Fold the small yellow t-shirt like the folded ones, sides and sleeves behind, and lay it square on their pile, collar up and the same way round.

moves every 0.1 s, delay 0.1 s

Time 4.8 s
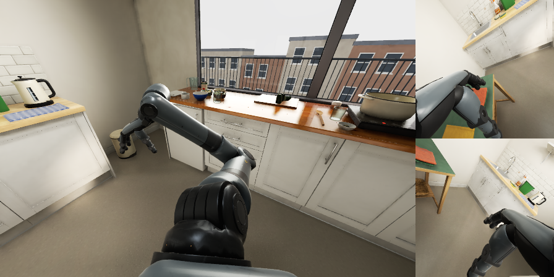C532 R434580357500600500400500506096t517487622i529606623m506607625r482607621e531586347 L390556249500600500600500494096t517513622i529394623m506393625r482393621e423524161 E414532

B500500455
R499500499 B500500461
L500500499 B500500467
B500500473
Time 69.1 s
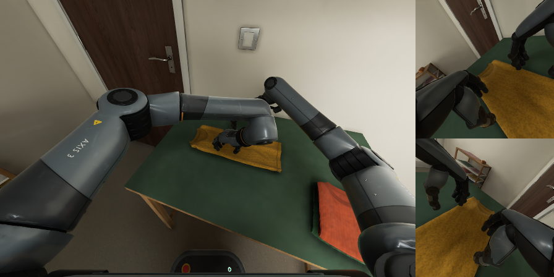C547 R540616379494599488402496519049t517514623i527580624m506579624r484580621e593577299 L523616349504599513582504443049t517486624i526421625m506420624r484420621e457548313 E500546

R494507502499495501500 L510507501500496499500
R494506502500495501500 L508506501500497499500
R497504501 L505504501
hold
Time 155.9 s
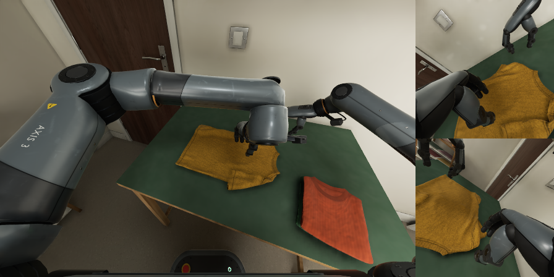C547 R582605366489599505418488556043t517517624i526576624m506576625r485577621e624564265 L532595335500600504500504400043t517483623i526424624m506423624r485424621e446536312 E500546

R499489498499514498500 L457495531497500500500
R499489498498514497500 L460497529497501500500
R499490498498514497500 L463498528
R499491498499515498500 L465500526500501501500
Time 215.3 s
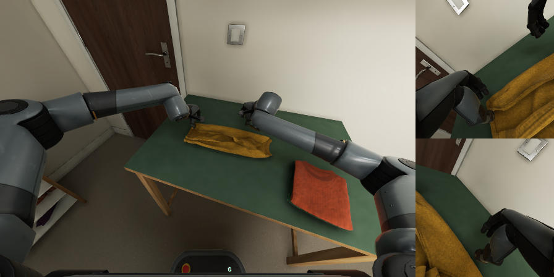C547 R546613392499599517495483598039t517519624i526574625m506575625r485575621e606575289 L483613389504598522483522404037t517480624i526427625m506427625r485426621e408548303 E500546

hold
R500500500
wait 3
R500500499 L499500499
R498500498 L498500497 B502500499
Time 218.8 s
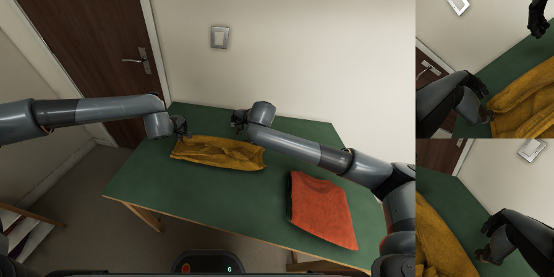C547 R533612374497599516482483597038t517520624i526574625m506574625r485574621e610575285 L472612365502598522493522403037t517480624i526427625m506427625r485427621e394542290 E500546

R506499498499492500500i500499500m500499500 L515497494499495499500
R506499498499491500500t500498500 L516497493499494499500
R507498498499491501500 L517496492499494499500
R508498498499491501500 L519496491499493499500
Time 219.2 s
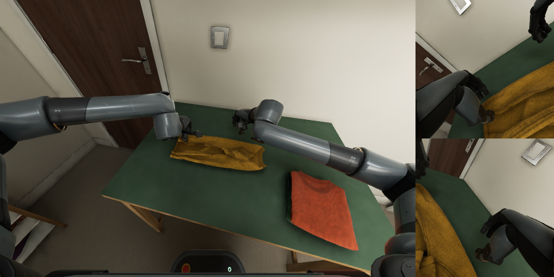C547 R535611373496599515472485595036t517521624i526573625m506573625r485573621e612572283 L477610363502598520501520402037t517480624i526427625m506427625r485427621e397543294 E500546

R508498497499490500500 L520497491498493499500
R508498497498489500500 L521498491498492499500
R508498498498489501500 L522498491498492499500
R509499498498488501500 L523497491498491499500
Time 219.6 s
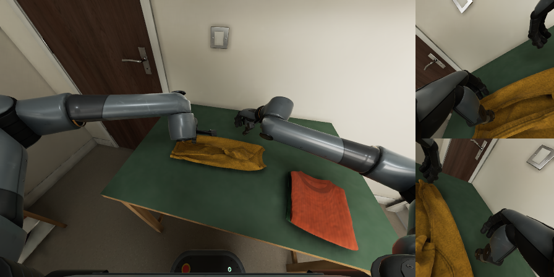C547 R538611372493599512458486590036t517521623i526573625m506573625r485573621e616568280 L485609359501598518512518402037t517480624i526427625m506427625r485427621e404544300 E500546

R509500497498488500500 L523497490498491499500
R510500497498487500500 L524498489498491499500
R509500496498487500500 L525499489499491499500
R509499497498487501500 L526499490499491499500
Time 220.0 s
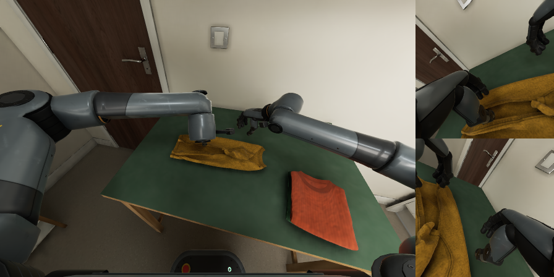C547 R542611371491599508442488581036t517521623i526573625m506573625r485573621e618563278 L496608354501599515525515404037t517480624i526427625m506427625r485427621e415545306 E500546

R510499497498487501500 L527500489498490499500
R510500496498487500500 L527500489498490498500
R510501495498488499500 L527500489499490498500
R510501496498488499500 L527501489499490498500
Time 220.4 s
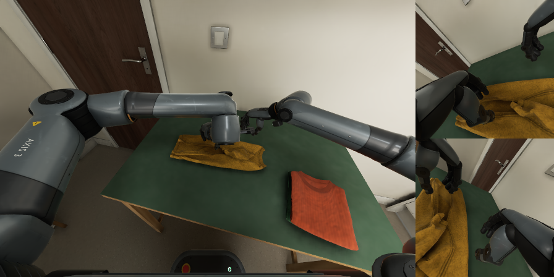C547 R546611369489599503428490569036t517521623i526573625m506573625r485573621e618561277 L507608350500599513539512409037t517480624i526427625m506427625r485427621e429547311 E500546

R510503496498488500500 L528502488499490498500
R509503495498488500500 L528503489499490498500e536497502
R509504495498488500500e498499503 L527503489499491498500e536495500
R509504496498489500500 L526503489499491498500e532494498
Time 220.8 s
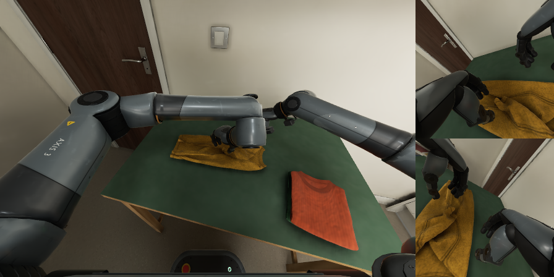C547 R551612367489599499417492555036t517521623i526573625m506573625r485573621e618562278 L519609345501599512553509416037t517480624i526427625m506427625r485427621e445548313 E500546

R508504496498489499500 L525504490499490498500e533493496
R507505496498489499500 L524504491500491498500e532494495
R507505497498490499500 L523504491500492498500e530494494
R506506497498491499500 L521505491499492498500e527495493
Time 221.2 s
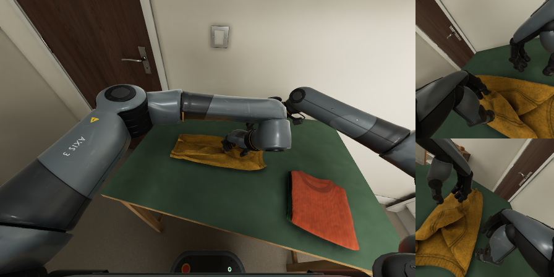C547 R554613366490599494409494540036t517521623i526573625m506573625r485573621e617562280 L531610341502599511565507424037t517480624i526427625m506427625r485427621e459546312 E500546

R504506497499492500500 L519506493500493498500e527495492
R504506497499493500500 L518507494500494499500
R503507497499494500500 L517508494500495499500
R502508498499494500500 L515510494500496499500
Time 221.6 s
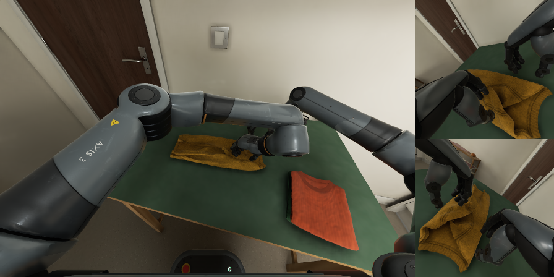C547 R557616364492599491404495529036t517521623i526573625m506573625r485573621e615564282 L539613338503599512573505432037t517480624i526427625m506427625r485427621e471544309 E500546

R502508498499495499500 L513511495500496499500
R502508498499495499500 L512510496500496499500
R502508499500495500500 L511510496501497499500
R501507499500496500500 L510509496501497500500
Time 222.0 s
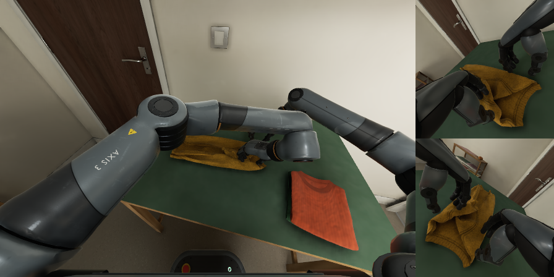C547 R558620363493599489402496521036t517521623i526573625m506573625r485573621e614566283 L546617336504599512577504437037t517480624i526427625m506427625r485427621e479548306 E500546

R501506499499497500500 L508508497500497500500
R500504499 L505505498
R499501500500499500500
hold
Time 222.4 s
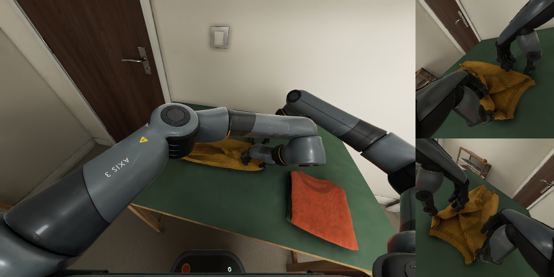C547 R558622363493599488401495516036t517521623i526573625m506573625r485573621e612567284 L549621334504599512580505440037t517480624i526427625m506427625r485427621e483551303 E500546

R500499500
hold
hold
hold
R501500499
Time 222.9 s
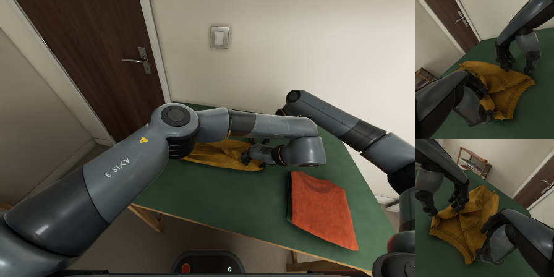C547 R558622363494599488401495516036t517521623i526573625m506573625r485573621e612567285 L549621334504599512580504440037t517480624i526427625m506427625r485427621e483551303 E500546

hold
R500499500
hold
hold
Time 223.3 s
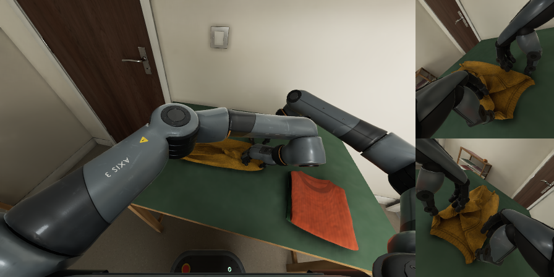C547 R559622363494599489401495516036t517521623i526573625m506573625r485573621e613567284 L549621334504599512580505440037t517480624i526427625m506427625r485427621e483551304 E500546

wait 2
R500502499 L500502500
R499504499 L500504501
R499506499 L500506501
R499507498 L500507502
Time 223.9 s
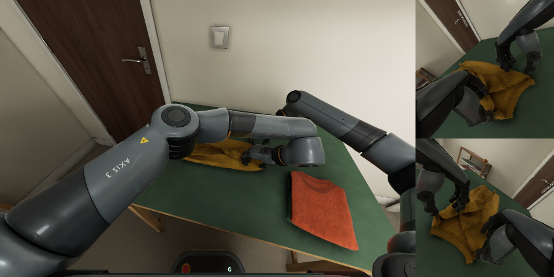C547 R558623363494599488401495516036t517521623i526573625m506573625r485573621e613568284 L549622335504599512580505440037t517480624i526427625m506427625r485427621e483552303 E500546

R499508498500499499500 L499507502
R499507498 L499507501
R499506499 L500507501
R499505499 L500505501
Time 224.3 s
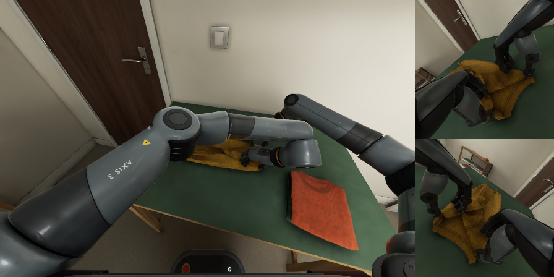C547 R558626362494599488401496515036t517521623i526573625m506573625r485573621e612569284 L549625336504599512580505440037t517480624i526427625m506427625r485427621e484554303 E500546

R499503499 L500503500
hold
hold
hold
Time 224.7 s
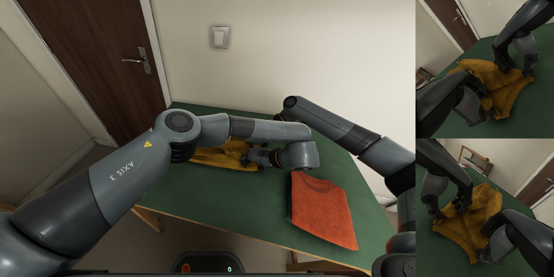C547 R558628362494599488401496515036t517521623i526573625m506573625r485573621e612570284 L549626336504599512580505440037t517480624i526427625m506427625r485427621e484554303 E500546

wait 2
R500500500
R500502499 L500501500
R500503499 L500502501
R500504500 L500503500
R500504500 L500502500
